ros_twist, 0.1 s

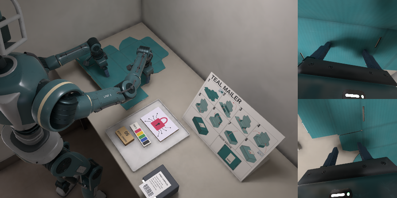R 594 -176 38, 2 6 -100, 27 96 7, 60. L 534 72 16, 9 -4 -100, 41 91 0, 100. Base. Camera -225 -775 1234, 48 33 -81, 55 -83 -2

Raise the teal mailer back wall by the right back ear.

right_twist: {linear: {x: 0.007, y: 0.001, z: -0.066}, angular: {x: 0.00, y: 0.00, z: 0.00}}
right_gripper: {position: 0.060}
left_twist: {linear: {x: 0.000, y: 0.000, z: 0.000}, angular: {x: 0.00, y: 0.00, z: 0.00}}
left_gripper: {position: 0.100}
cmd_vel: {linear: {x: 0.000, y: 0.000}, angular: {z: 0.00}}
